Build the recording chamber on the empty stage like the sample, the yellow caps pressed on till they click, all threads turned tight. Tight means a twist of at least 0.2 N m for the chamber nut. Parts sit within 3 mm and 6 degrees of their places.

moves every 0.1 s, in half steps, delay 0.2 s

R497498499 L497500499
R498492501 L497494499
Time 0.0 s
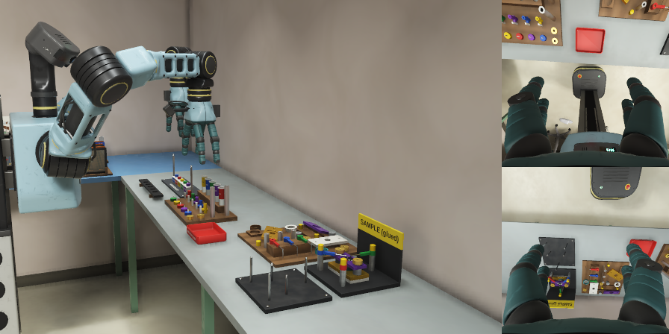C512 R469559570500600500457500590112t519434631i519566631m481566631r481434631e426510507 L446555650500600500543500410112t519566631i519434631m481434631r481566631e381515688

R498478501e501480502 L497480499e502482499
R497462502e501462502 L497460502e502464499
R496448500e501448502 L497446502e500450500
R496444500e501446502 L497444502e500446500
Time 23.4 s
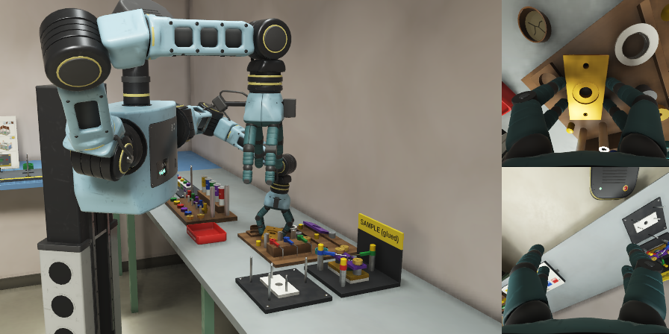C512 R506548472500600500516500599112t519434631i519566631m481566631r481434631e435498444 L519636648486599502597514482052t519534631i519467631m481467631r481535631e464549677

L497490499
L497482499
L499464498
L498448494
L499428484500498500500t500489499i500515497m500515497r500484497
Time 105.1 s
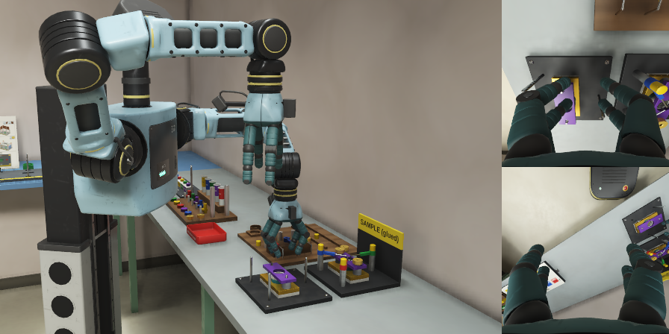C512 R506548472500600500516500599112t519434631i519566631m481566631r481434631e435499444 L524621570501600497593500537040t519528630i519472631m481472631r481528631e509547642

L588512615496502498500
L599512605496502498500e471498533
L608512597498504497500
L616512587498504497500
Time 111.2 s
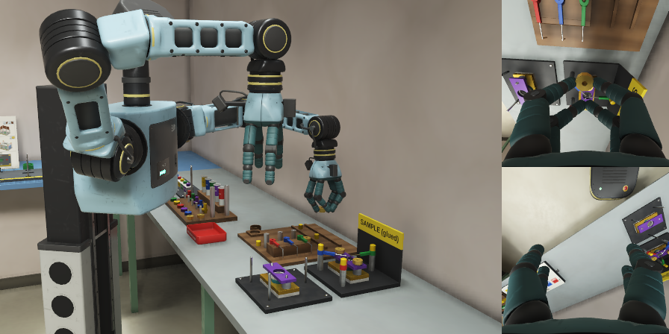C512 R506548472500600500516500599112t519434631i519566631m481566631r481434631e435499444 L551600591505599491590499544019t519516631i519481631m481494627r481506627e499540655

L400506403499484503500
L400510403499484503500
L405526407499486503500
L413550416498486501500
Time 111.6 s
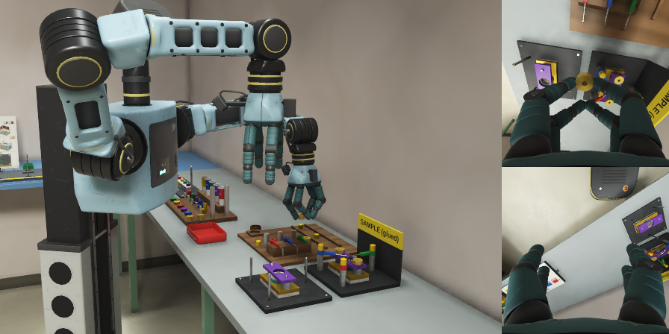C512 R506548472500600500516500599112t519434631i519566631m481566631r481434631e435498444 L535601575506599491585499552019t519516631i519481631m481494627r481506627e503539650

L428572432498490501500
L449586454498492501500
L471582473e517532470
L485566488
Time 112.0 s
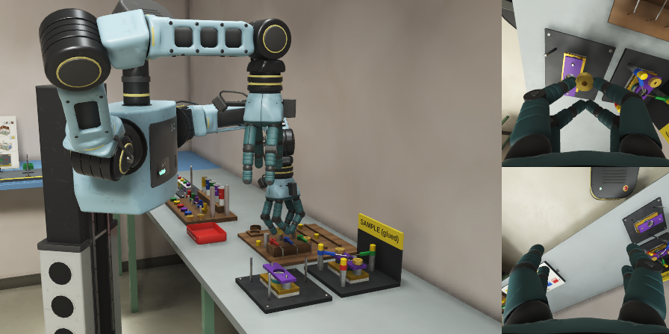C512 R506548472500600500516500599112t519434631i519566631m481566631r481434631e435498444 L521608560507599492581499559019t519516631i519481631m481494627r481506627e510540640

L493542497
hold
L497508502
hold
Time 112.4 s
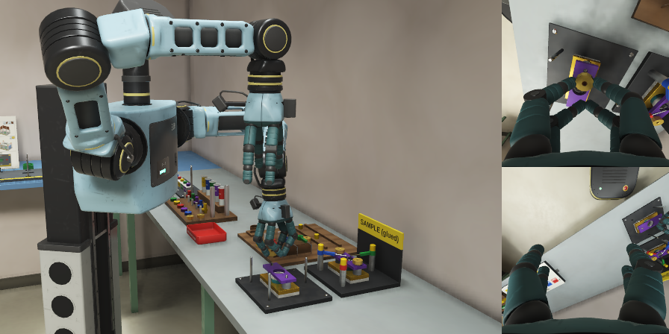C512 R506548472500600500516500599112t519434631i519566631m481566631r481434631e435498443 L517619557506599492580500561019t519516631i519481631m481494627r481506627e512545635

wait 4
L499498503
hold
hold
hold
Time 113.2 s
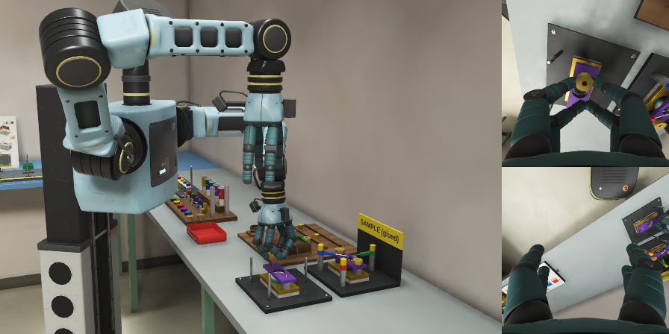C512 R506548472500600500516500599112t519434631i519566631m481566631r481434631e435498443 L517621557506599492580500561019t519516631i519481631m481494627r481506627e512546635

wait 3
L499506503498500501500
L501514502
L501518502
L499516503
L499514503
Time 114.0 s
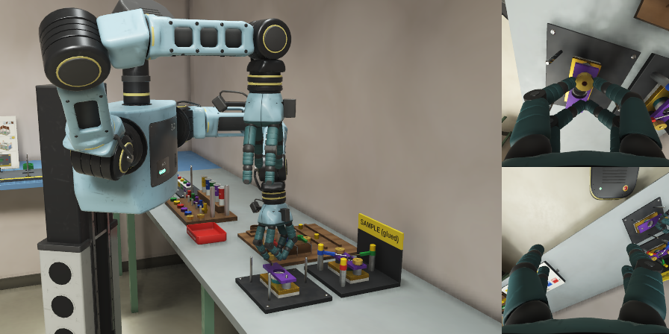C512 R506548472500600500516500599112t519434631i519566631m481566631r481434631e435498443 L517621557506599491580501561019t519516631i519481631m481494627r481506627e512546636

L498512501
L498508501
hold
hold
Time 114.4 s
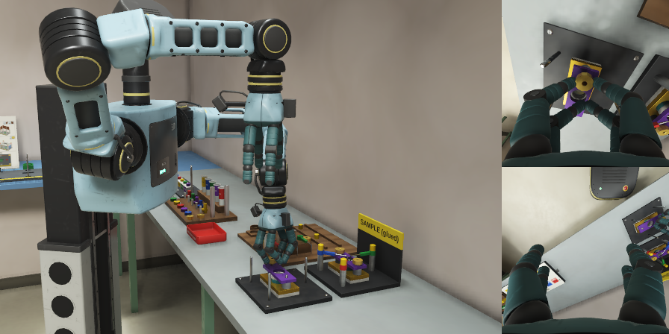C512 R506548472500600500516500599112t519434631i519566631m481566631r481434631e435498443 L518624557506599491580501561019t519516631i519481631m481494627r481506627e512547636

L497500499500514500500
L494500499500536500500
L488500496500576500500
L482502495500612500500
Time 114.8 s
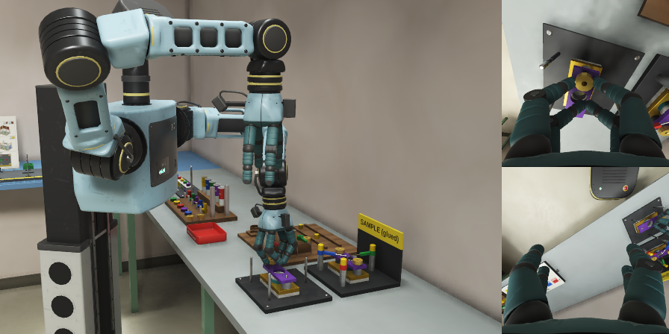C512 R506548472500600500516500599112t519434631i519566631m481566631r481434631e435498443 L517624557505599491582501558019t519516630i519481631m481494627r481506627e512548635

L479500497500636500500e503490491
L477500501500646500500e505486492
L477500505500650500500
L478500510499652498500t500488496i500522491
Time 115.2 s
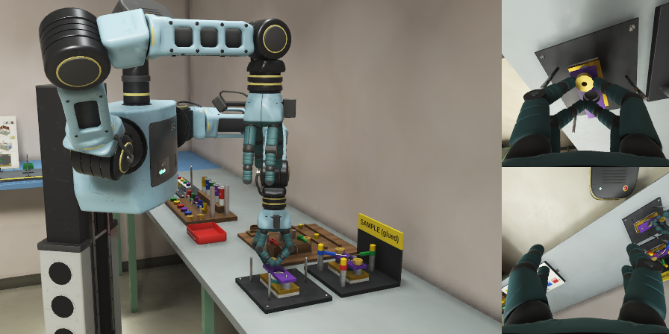C512 R506548472500600500516500599112t519434631i519566631m481566631r481434631e435498443 L515624556499599490600501499019t519516630i519481631m481494627r481506627e512547635

L480500513497652499500
L483500518498650501500
L487502520500650500500e503492493
L491502523500650500500e503490491
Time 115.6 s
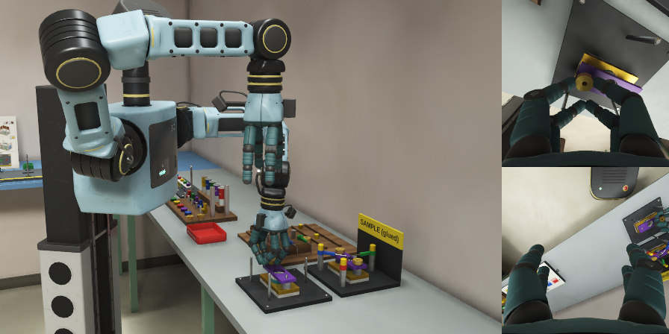C512 R506548472500600500516500599112t519434631i519566631m481566631r481434631e435499444 L511624557492599494564500423019t519516631i519481631m481494627r481506627e513546634

L496500524500650500500e503488491
L501500523500650500500e503490493
L505500523500650500500e503488493
L509502521500652500500
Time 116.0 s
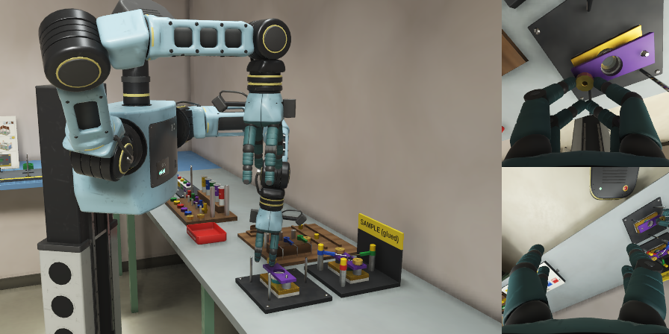C512 R506548472500600500516500599112t519434631i519566631m481566631r481434631e435498444 L510624561490599502483501401019t519517631i519481631m481494627r481506627e513544632

L514502517500652500500
L516502514500652500500
L518500510499650498500
L520500506499650498500
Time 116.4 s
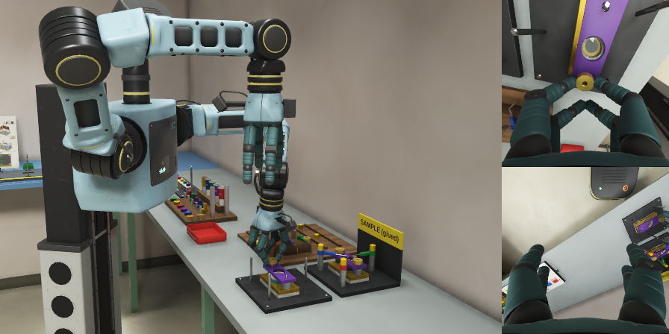C512 R506548472500600500516500599112t519434631i519566631m481566631r481434631e435498443 L512625564495599509414500449019t519517631i519481631m481494627r481506627e513543631

L520500501500650500500e500482496
L519500497500650500500
L518500491500650500500
L514500489499648498500
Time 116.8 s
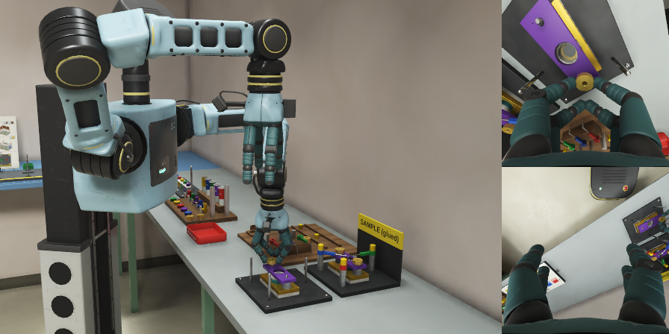C512 R506548472500600500516500599112t519434631i519566631m481566631r481434631e435498443 L516625565504600509406501533019t519517631i519481631m481494627r481506627e513541631

L511500488499630498500
L507500488501604497500
L503500493502566499500
hold
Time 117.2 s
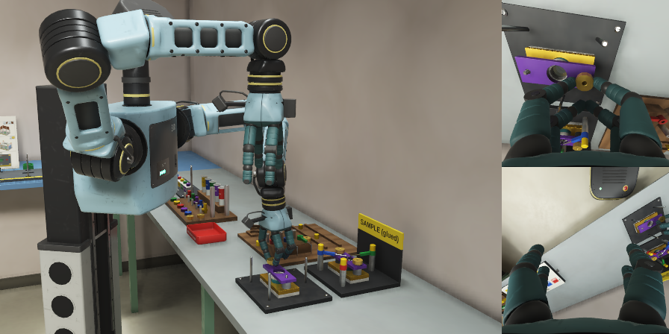C512 R506548472500600500516500599112t519434631i519566631m481566631r481434631e435498444 L518625563509600503459501591019t519517631i519481631m481494627r481506627e513539631

hold
hold
hold
L497498499502498489500t500491497i500516494m500505498r500495498
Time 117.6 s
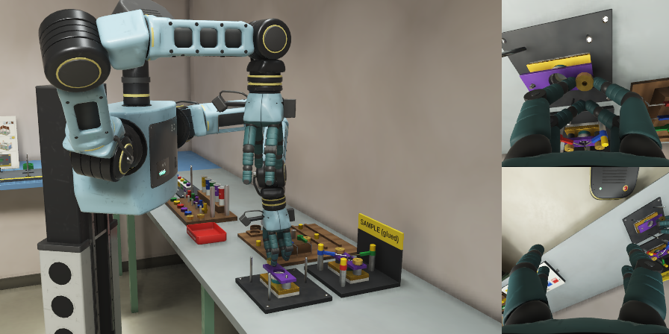C512 R506548472500600500516500599112t519434631i519566631m481566631r481434631e435498444 L519625562510600502479500598019t519517631i519481631m481494627r481506627e513538631

L494496499506488480500t500497499i500506498m500502499r500498499
L493492504508450478500t500501500i500499500m500499500r500501500
L491488508506406487500t500503500i500497500m500497500r500503500e508496469
L488482510502372496500t500504500i500496500m500496500r500504500e506500477
L485478510500356500500
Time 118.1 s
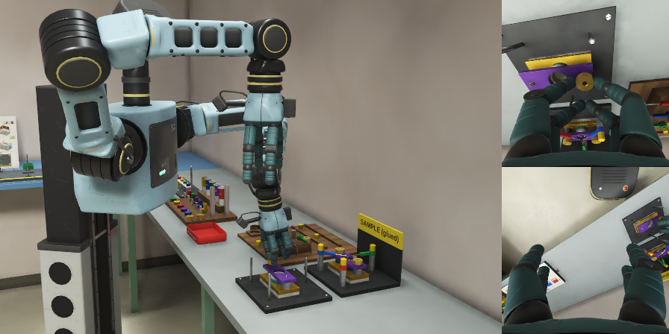C512 R506548472500600500516500599112t519434631i519566631m481566631r481434631e435498444 L518624562517598505471500596021t519518631i519480631m481494627r481507627e514538628

L482478509500352500500i500499500
L483482506500352500500t500500499i500502500m500493502r500506502
L482490505501352502500t500499500i500502500m500491503r500508503
L483494499501352502500i500501500m500491503r500509503e500512507
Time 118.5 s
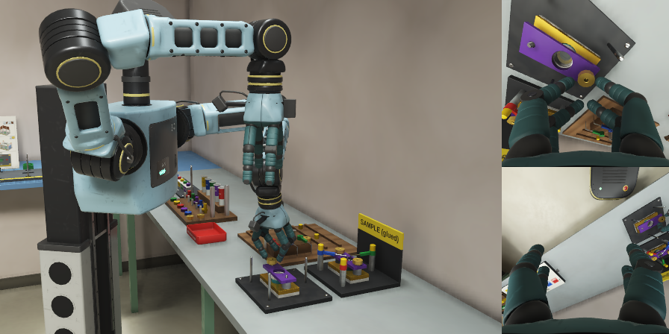C512 R506548472500600500516500599112t519434631i519566631m481566631r481434631e435498444 L516621564510598517412500548028t519522631i519477631m481490627r481511628e515538625

L483498496501352502500t500500501m500493502e499510506
L485498495500354500500r500504501
L487498491502354499500m500497501r500503501
L489500490500352500500
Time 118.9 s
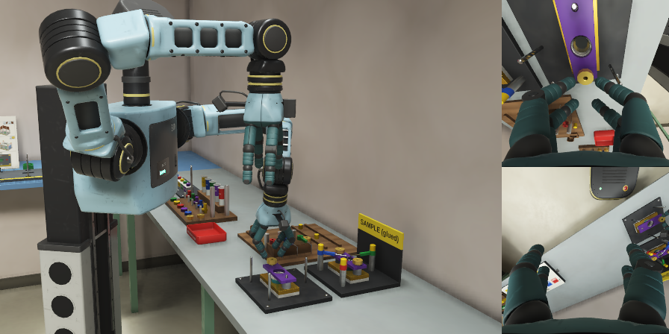C512 R506548472500600500516500599112t519434631i519566631m481566631r481434631e435498444 L513620564492598519406499465026t519521631i519479631m481482630r481519630e515540626

L492500488501352502500
L494500487500352500500e489502535
L497500488501352502500e487498539
L501498487500352500500e486496537
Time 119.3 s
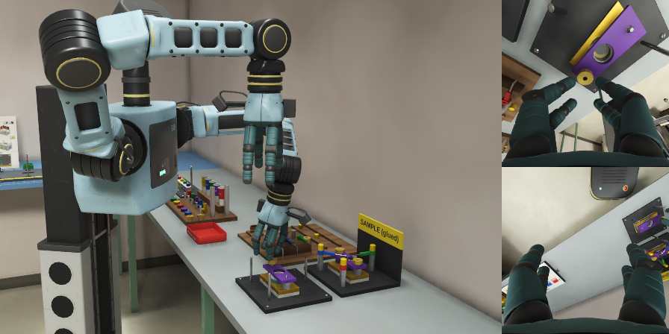C512 R506548472500600500516500599112t519434631i519566631m481566631r481434631e435499444 L511620562481598507464500407027t519521632i519479631m481479631r481521631e514542630

L504498488500352500500e486496533
L507498488500354500500e486494530
L509500492498352501500e487494528
L510500494498352501500
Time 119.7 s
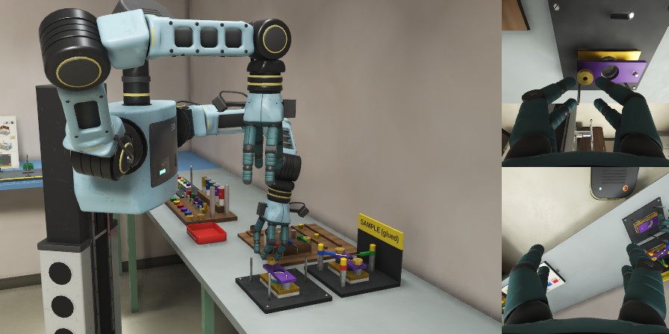C512 R506548472500600500516500599112t519434631i519566631m481566631r481434631e435498444 L512620559482598490547500412027t519521632i519479631m481479631r481521631e511542636

L511500495498352501500
L513502499501352502500
L514508500501352502500
L514514503500352500500e509508480
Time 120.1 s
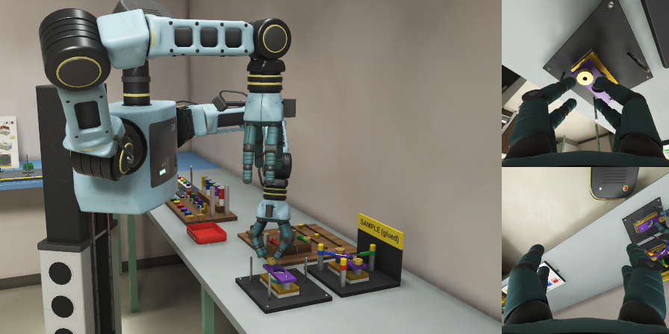C512 R506548472500600500516500599112t519434631i519566631m481566631r481434631e435498444 L514620557496598480597500477027t519521632i519479631m481479631r481521631e509541640

L513520506500352500500e512510478
L513520509500358500500
L510516508497384499500
Re503500501 L506510506499414498500e505536490
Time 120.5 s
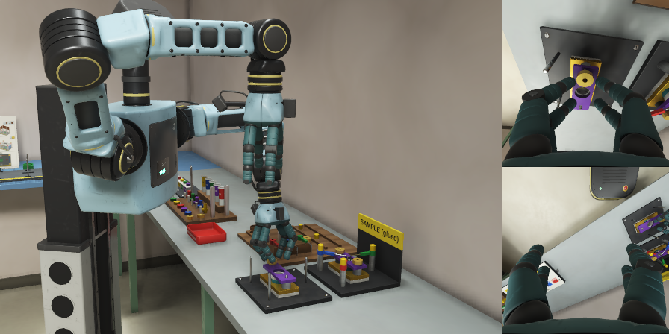C512 R506548472500600500516500599112t519434631i519566631m481566631r481434631e435498444 L517622558512598484582500558027t519521632i519479631m481479631r481521631e510542639

L502504503499438498500e491594508
L502502506500458500500e482610516
Lt500500499
L500500507500490500500
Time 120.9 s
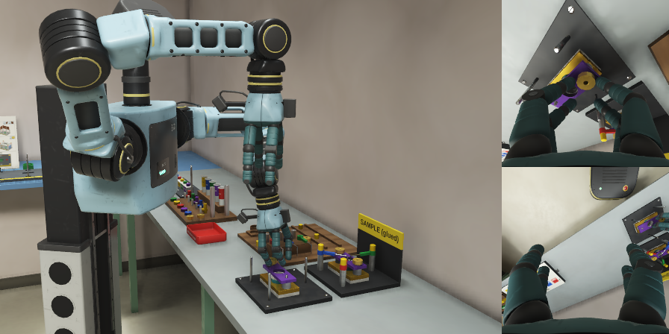C512 R506548472500600500516500599112t519434631i519566631m481566631r481434631e435498444 L518624558519598492537500593027t519522632i519479631m481479631r481521631e511548636

hold
hold
hold
Lt500496500i500504500m500505500r500494500
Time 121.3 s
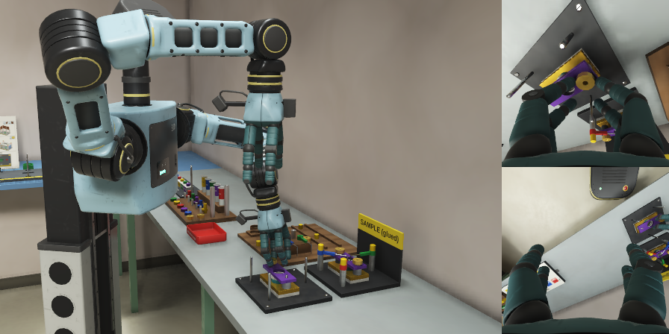C512 R506548472500600500516500599112t519434631i519566631m481566631r481434631e435498444 L519624559520598494527500596027t519522631i519479631m481479631r481521631e509558638

hold
L498500501500502500500t500496500i500504500m500505500
L497500499500512500500t499500500i500501500m500501500r500498499
L495500496500550500500t500485494i500524490m500522490r500478489
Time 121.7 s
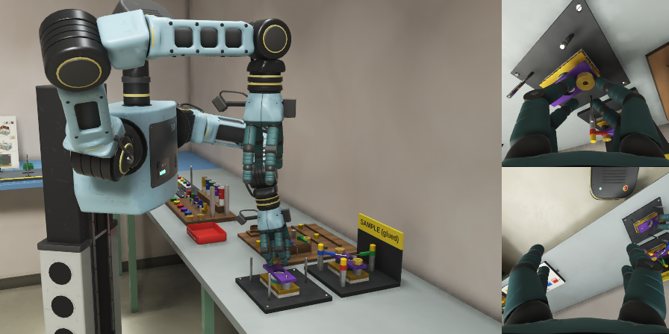C512 R506548472500600500516500599112t519434631i519566631m481566631r481434631e435498444 L519624559520598494527500596023t519519631i519480631m481482631r481517631e509558638

L492500491500596500500t500471484i500542472m500540472r500460471
L488500489499630498500t500464476i500550457m500546458r500455458
L485498488499644498500t500466479i500547461m500535468r500465469
L481498493499646498500i500548461m500535470r500466471e496480512
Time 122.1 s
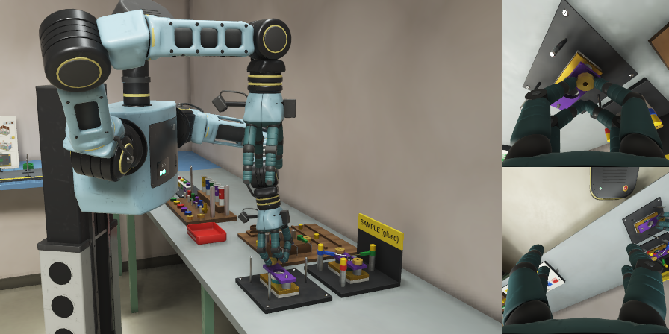C512 R506548472500600500516500599112t519434631i519566631m481566631r481434631e435498444 L518624558516598488557500582018t519517630i519483631m481495626r481504626e509558640

L481498496499648498500t500467480e500478507
L478498500499648498500
L479498504500648500500t500468481i500547462m500534470
L479498509500648500500i500547463m500534471r500467472
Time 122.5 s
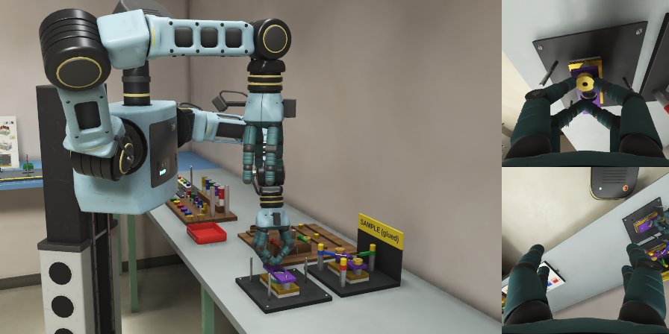C512 R506548472500600500516500599112t519434631i519566631m481566631r481434631e435498444 L515624556502598479599500512018t519516629i519483631m481495627r481504626e508555642

L481498512500650500500t500469482i500546464m500534472r500468473
L484498515499650498500m500533472
L487498518499650498500
L491498520499648498500e516490466
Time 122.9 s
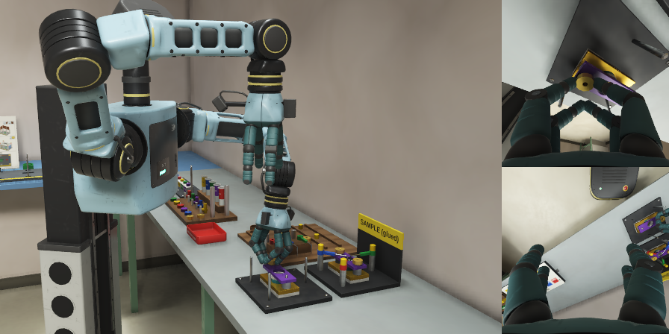C512 R506548472500600500516500599112t519434631i519566631m481566631r481434631e435498444 L512624557486598485575500433018t519517629i519483631m481495627r481504626e509553640

L495498522500648500500e517486463
L500498522500648500500
L504498521500648500500
L507498519499648498500
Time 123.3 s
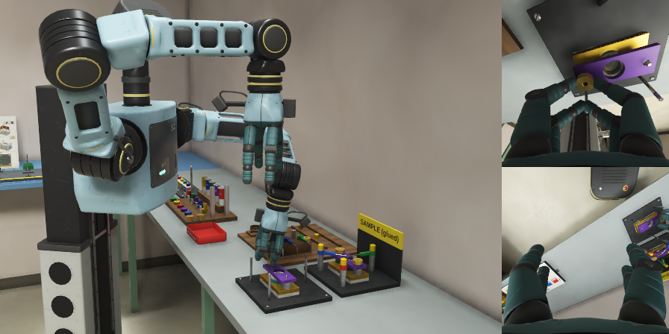C512 R506548472500600500516500599112t519434631i519566631m481566631r481434631e435498444 L510624561479598500499500400018t519517629i519483631m481495627r481504626e512552635

L511498517499648498500
L514498515499648498500
L516498511500648500500e507480481
L519498507500648500500e505478482
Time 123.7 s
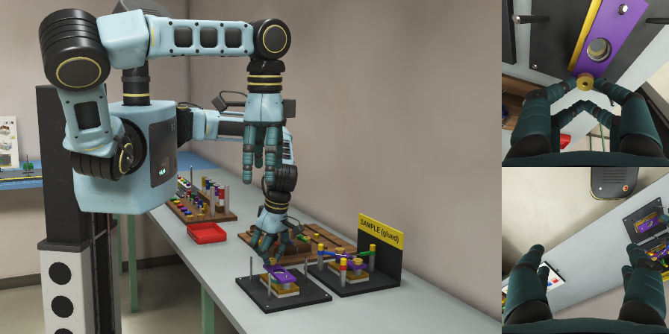C512 R506548472500600500516500599112t519434631i519566631m481566631r481434631e435498444 L512624564487598516424500436018t519517629i519483631m481495627r481504626e514551629

L520498501500648500500e503478491
L519498497500648500500e502476499
L517498494500648500500
L515498490500648500500
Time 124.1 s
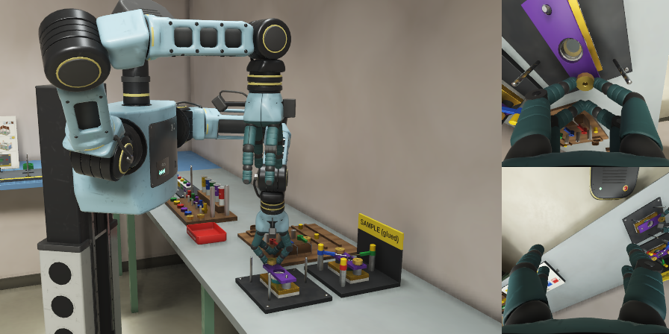C512 R506548472500600500516500599112t519434631i519566631m481566631r481434631e435498444 L515625565503598520401500515018t519517629i519483631m481495627r481504626e515548627

L513498487500644500500
L509498487500626500500
L505498490500602500500
L502498492500564500500
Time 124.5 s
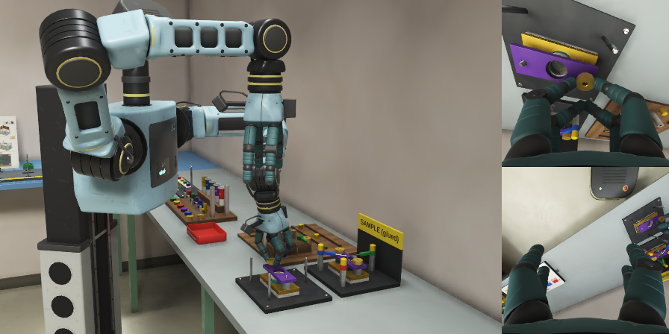C512 R506548472500600500516500599112t519434631i519566631m481566631r481434631e435498444 L518625563518598511446500584018t519517629i519483631m481495627r481504626e514544628

L500498496500532500500t500470483m500533473r500468474
hold
hold
hold
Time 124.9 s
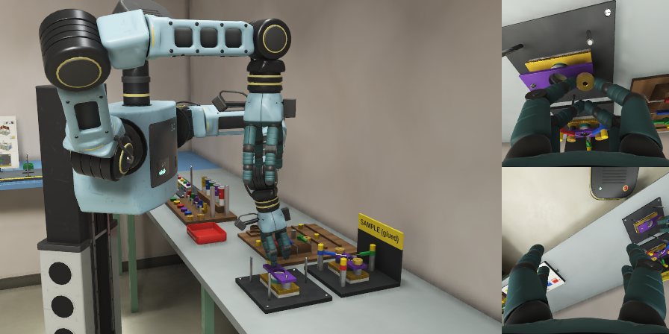C512 R506548472500600500516500599112t519434631i519566631m481566631r481434631e435498444 L519625562521598504480500598018t519517629i519483631m481495627r481504626e514542630

L498498501t500476489i500538476m500527481r500475482
L498498501500488500500t500491497i500515494m500510495r500491495
L494494506500448500500t500501500i500499500m500499500r500501500
L492488510501404502500t500503500i500497500m500497500r500503500
L487482513498370501500e505508478
L486478511500358500500
